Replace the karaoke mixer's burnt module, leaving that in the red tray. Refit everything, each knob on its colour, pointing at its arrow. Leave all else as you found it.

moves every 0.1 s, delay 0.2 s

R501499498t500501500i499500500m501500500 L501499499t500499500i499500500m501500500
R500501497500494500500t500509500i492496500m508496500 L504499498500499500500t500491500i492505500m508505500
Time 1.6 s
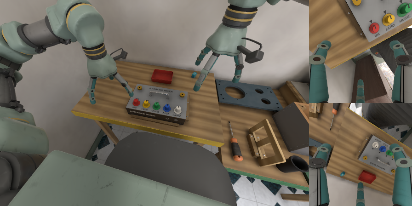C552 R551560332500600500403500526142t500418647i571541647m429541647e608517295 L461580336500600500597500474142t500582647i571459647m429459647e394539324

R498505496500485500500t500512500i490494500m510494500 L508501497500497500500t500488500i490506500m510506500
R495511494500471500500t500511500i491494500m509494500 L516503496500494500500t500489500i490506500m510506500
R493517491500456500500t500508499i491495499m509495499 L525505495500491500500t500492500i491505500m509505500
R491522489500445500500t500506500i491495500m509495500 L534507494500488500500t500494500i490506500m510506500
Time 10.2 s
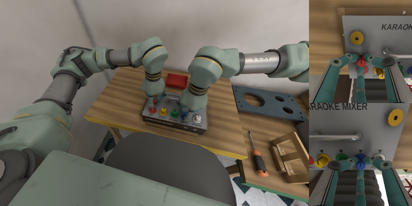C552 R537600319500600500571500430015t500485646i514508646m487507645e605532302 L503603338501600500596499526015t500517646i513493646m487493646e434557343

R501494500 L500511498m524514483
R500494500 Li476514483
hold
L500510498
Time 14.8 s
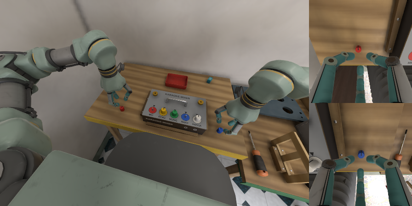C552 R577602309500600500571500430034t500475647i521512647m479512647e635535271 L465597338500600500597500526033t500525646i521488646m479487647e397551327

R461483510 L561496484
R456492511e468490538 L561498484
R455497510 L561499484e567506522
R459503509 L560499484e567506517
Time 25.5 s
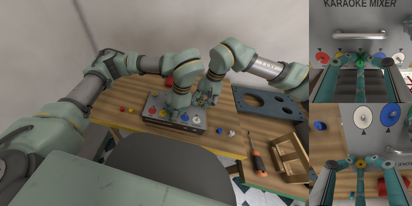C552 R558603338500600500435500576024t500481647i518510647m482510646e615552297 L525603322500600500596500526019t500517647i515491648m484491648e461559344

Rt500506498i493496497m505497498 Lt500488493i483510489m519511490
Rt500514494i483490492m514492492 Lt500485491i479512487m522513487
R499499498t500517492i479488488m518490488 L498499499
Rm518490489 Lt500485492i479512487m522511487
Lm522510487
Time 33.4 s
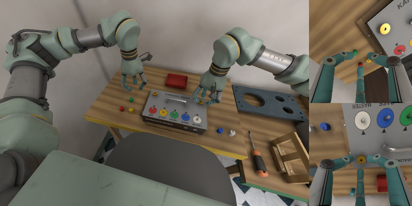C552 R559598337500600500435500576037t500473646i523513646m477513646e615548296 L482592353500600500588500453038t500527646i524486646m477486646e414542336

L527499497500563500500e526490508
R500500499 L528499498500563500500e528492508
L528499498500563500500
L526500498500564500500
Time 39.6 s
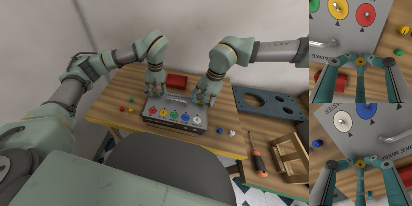C552 R558603338500600500469500595020t500481646i515508646m485509646e610522295 L504603352500600500412500452019t500518646i515491646m485491646e437563343

R500497498500502500500t500499500i501500500m500501500 L500497499500502500500t500501500i501500500m499500500
R500497498500513500500t500498500i502501500m498501500 L499497499500514500500t500502500i502499500m498499500
R500498498500528500500t500497500i503502500m498502500 L499498499500530500500t500502500i503498500m498498500
R500499499500546500500m498501500 L499499499500549500500t500502500m498499500
R500500499500559500500t500499500 L500500499500563500500
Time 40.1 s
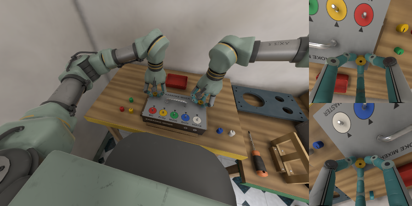C552 R558602338500600500477500597024t500479646i518509646m483510646e610522295 L504603352500600500409500459024t500521646i517490646m483491646e437562343

R500500499500567500500 L500499499500570500500m498499500
R500500499500569500500t500499500i501501500m498501500 L500499499500573500500t500501500i501499500
R500499499500569500500i501501500 L500499499500573500500t500501500m498499500
R500499499500569500500i501501500m498501500 L500499499500573500500t500501500
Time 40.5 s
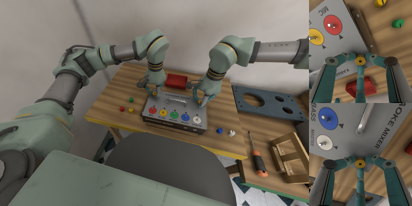C552 R558602338500600500545500589028t500477646i519511646m482511647e611524295 L504603352500600500405500532028t500522647i519489646m481489646e436557344

R500499498500570500500 L499498499500573500500t500501500i501500500m499499500
R500500498500570499500 L499498499500573500500
R500499499500570499500 L500499499500574500500
R499499499500569500500 L500499499500574500500
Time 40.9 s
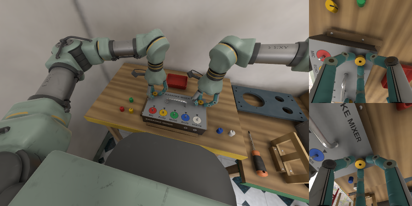C552 R558603338500600500596500526031t500476646i520512646m480512647e612527295 L504603352500600500465500594031t500524647i520488646m480488646e435549344

R500499499500569500500 L500499499500573500500
R500499499500569500500 L500498499500573500500
R500499499500570499500 L500499499500573500500
R499499499500570500500 L500499499500574500500e502490499
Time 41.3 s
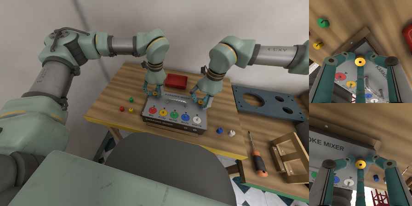C552 R558603338500600500584500446031t500476646i520512646m479512647e613530295 L504603352500600500550500586031t500524647i520489646m479488646e435543343

R499498499501570500500 L500499499500573500500
R500499498500569500500 L499499499500573500500
R500498499500569499500 L500498499500573500500
R500499499500569500500 L500498499500574500500
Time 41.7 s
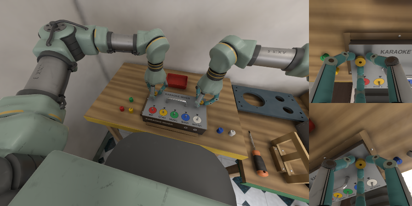C552 R558602338500600500515500401031t500476646i520512646m479512647e614533296 L504602352500600500599500516031t500524647i520489646m479488646e435537343

R499499499500569500500 L500498499500574500500
R500499499500569500500 L499499499500574500500
R500499499500570500500 L499499499500573500500
R500499499500570500500 L500499499500573500500
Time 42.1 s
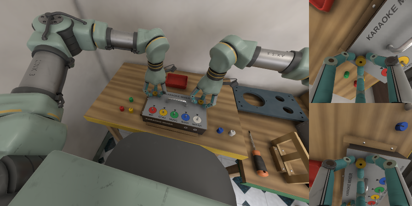C552 R558602338500600500437500422031t500476646i520512646m479512647e615538296 L504602352500600500574500433031t500524647i520489646m479488646e435533342

R500499499500570500500 L500499499500573500500
R500499499500569500500 L500499499500572501500
R500499499500569500500 L500498499500564500500
R499499499500568500500t500504500i497498500m503498500 L500499499500551500500t500496500i497501500m503502500
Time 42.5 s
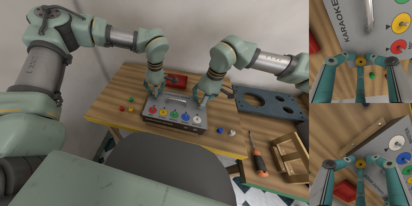C552 R558602338500600500401500485031t500476646i520512646m479512647e615543296 L504602352500600500506500400031t500524647i520489646m479488646e436529341

R499499499500560500500i496498500m504497500 L500499499500532500500t500495500m504502500
R499499499500548500500t500505500i496498500 Lt500495500i497502500
R500499499500530500500t500505500i496498500m504497500 Lt500500499i497502500m504502500
R500499499500512500500t500499500i496497500m504498500 L500498499500498500500t500501500i497502501m504502501
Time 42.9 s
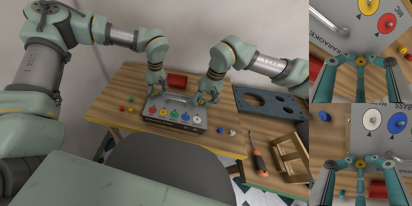C552 R558602338500600500426500567025t500480647i518510647m482510647e615548297 L504602352500600500442500419026t500521647i518489646m482490646e437526341

R500499499500490500500t500503498i496498498m504498498 L500499499500486500500i497502500m501501500
R500499499500472500500t500509496i489494494m510494494 L499499499500471500500i499500500m501501499
R500499499500453500500t500514494i483491490m516491491 L499499499500453500500t500494497i493504496m508505495
R500498499500441500500 L499499499500441500500t500488495i486507492m515509492
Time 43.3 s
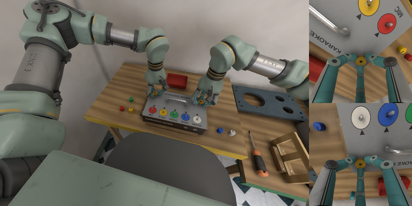C552 R558602338500600500433500574022t500481646i516509647m484509647e615550297 L505602352500600500448500415024t500522647i516491647m484490647e437526341

R500498499500433500500i484490491m516492491 L500498499500434500500m513509493
R500498499500431500500t500513494i484489491 L500498499500431500500t500491496i487506493
R500498499500431500500m517492491 L500498499500431500500
R500498499500431500500t500514493i483488489m518491489 L500498499501430500500t500490495i486507492m515509492
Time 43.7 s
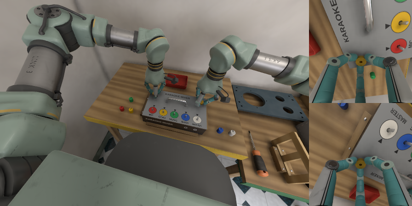C552 R558602338500600500401500514020t500482646i515510646m484508646e615545296 L504603352500600500515500401020t500519646i516492646m485491646e436528341

R500498499501431500500 L500498498501431500500t500488494i484508491m517510490e499515503
R500498499500430500500 L500498498501430500500t500486494i482509490m518511489
R500498499500430500500m518491490 L500497499500431500500t500487494
R500498499500430500500 L501497499500430500500
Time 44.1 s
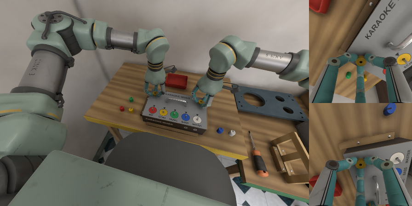C552 R558602338500600500423500436019t500482646i515510646m485508646e615540296 L504603352500600500583500445020t500519645i515492646m485490646e436532342

R500498499500431501500 L501498499501430500500
R500498499500431501500 L501498499501430500500
R500498499500431500500 L501498499501431500500
R500498499501430500500 L500497500501431500500
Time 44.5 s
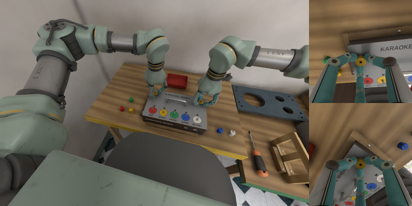C552 R558602338500600500497500400019t500482646i515510646m485509646e614535296 L504603352500600500597500526020t500519645i515491646m485490646e435537343

R500498499501430500500 L500497500501431500500
R500498499500430500500 L500497500501430500500
R500498499500431500500 L501498500501430500500
R500498499500431500500 L500498500501430500500
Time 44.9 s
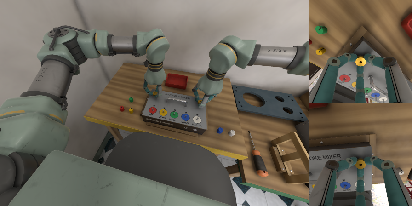C552 R558602338500600500572500431019t500482646i515509646m485509646e613531296 L504603352500600500546500589020t500519645i515491646m485490646e435542343

R500497499500431500500i484487490 L500498500501431500500
R500497499500430500500 L500497500501431499500
R500498500500430500500 L500497500500431499500
R500498500500430500500 L500497500500430500500e503522500
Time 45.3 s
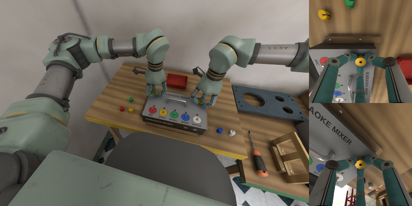C552 R558602338500600500600500507019t500482646i515509646m485508646e612528295 L504603352500600500465500594020t500518645i515491646m485490646e435547344

R500498499500431500500 L500497500500430500500
R500497499500431500500 L500498500501430500500
R499498499500431500500 L500498500501431500500
R499497499500432500500 L500497500500432500500
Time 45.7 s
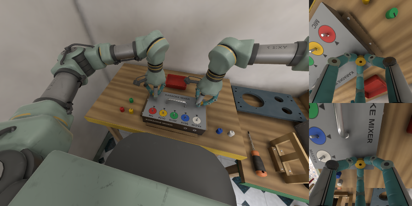C552 R558604338500600500569500572020t500482646i516508646m485508646e611526295 L504604352500600499411500545020t500519646i515491646m486490646e435555344

R499498499500440500500 L499497500500440500500
R499498499500451500500 L499498499500452500500
R499498499500470500500 L499498499500470500500
R500497499500485500500
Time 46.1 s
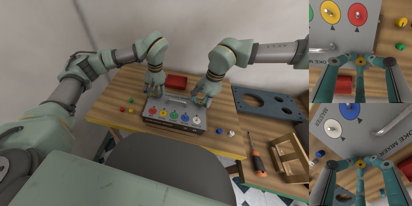C552 R558604338500600500488500599019t500482646i516508646m485508646e610524295 L504604352500600500409500460020t500519646i516492646m486490646e436562343

Lt500490496i483507491m515510491
Lt500492497i486505493m512508493
Li485506493m513509493
R499498499 Lt500489495i483507491m515510491
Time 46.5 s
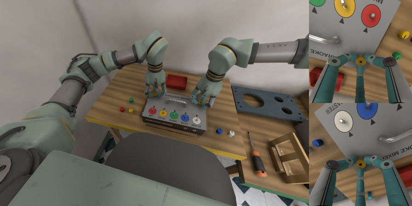C552 R558604338500600500468500595020t500482646i516508646m485509646e610523295 L504604352500600499418500443020t500519646i516492646m486490646e437564343

Lt500488494i481508490m517511490
R499497499t500507497i491494495m509495496 L499497499t500494498i490504496m509506496
Rt500501500i500500501m501500500 Lt500501500i500501500m501500500
R499497499500508500500t500499500i501501500m499501500 L499497499501507500500t500502500i501499500m499499500
R499498499500521500500t500498500i502501500m498501500 L500498499501520500500t500503500i502499500m498499500
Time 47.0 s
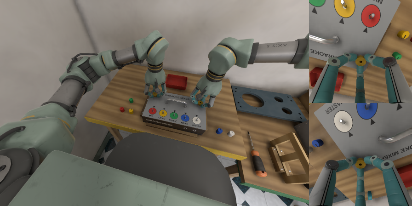C552 R558604338500600500469500595020t500481646i516509646m485509646e610523295 L504604352500600499418500443021t500519646i516491646m485490646e437564343

R500499498500538500500t500497499i503501499m498502499 L500499499500538500500t500503500i502499499m498499499
R500499498500553500500m498501499 L500499499500554501500t500502500
R500500498500563500500i502501500 L499499499500564500500t500500499
R500500499500568500500i501501500m498501500 L500499499500568500500t500499500i501499500m498499500
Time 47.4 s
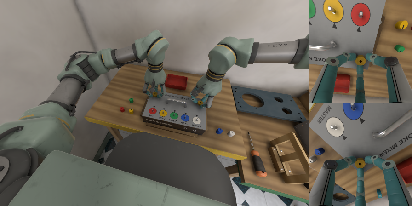C552 R558603338500600500497500600027t500478646i519510646m482511646e610523295 L504604352500600500405500468027t500523646i518490646m483489646e437562343

R500499499500569500500i501501500 L500499499500569500500t500500501i501499500m498499500
R500499499500570500500t500499501m498501501 L500499499500569500500t500501501m497499501
R500499499500569500500 L499498499500569500500
R500499499500569500500 L499498499500569500500i501499501
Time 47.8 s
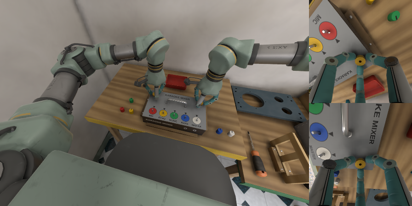C552 R558603338500600500570500571030t500477646i520511646m480511646e611526295 L505604352500600500412500548029t500523647i520489646m482488646e435555344

R499498499500569499500i500501500 L500498499500569500500m499500500
R499499498500570500500 L500499499500569500500
R500499499500570500500 L500499499500569500500
R500499499500570500500 L500499499500570500500
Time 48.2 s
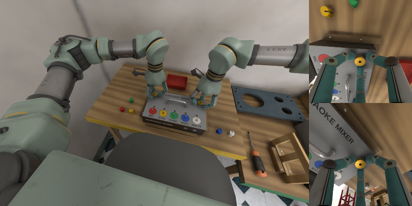C552 R558603338500600500600500506031t500476647i521511646m479512647e612528295 L504604352500600500466500594031t500524647i521488647m480488647e434548344

R500499499500569499500 L500499499500570500500e503490500
R499499498500569499500 L500499498500570500500
R500499499500569500500 L500498499500569500500
R500499499500570500500 L500498499500569500500
